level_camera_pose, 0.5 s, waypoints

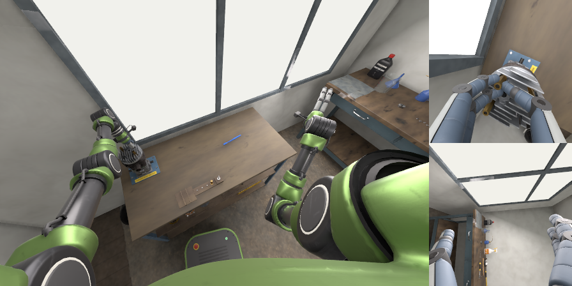R 488 493 561, 46 0 89, 0 -100 0, 126, tips 0 -87 139, 12 86 140, -12 85 140. L -502 756 517, -10 96 24, 69 25 -68, 0, tips 0 10 144, 12 -10 147, -12 -2 144. Base. Camera 1029, 0 82 57, 100 0 0
R622623390546500589500400500126t500500500i500500500m500500500 L375689379490596524569525432000t500500500i500500500m500500500 B500500500

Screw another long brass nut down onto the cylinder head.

Ri500501499m500500499 L374689380493598518459514410000t500490496i500511495m500503498
